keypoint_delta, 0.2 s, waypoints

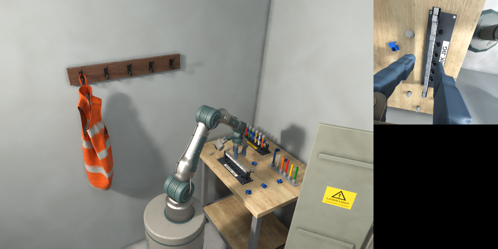R 338 1084 1488, 3 100 7, -94 5 -34, 46. Base. Camera 1218, 0 49 87, 100 0 0

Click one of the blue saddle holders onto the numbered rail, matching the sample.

R510499503489504493495498479 B500499500
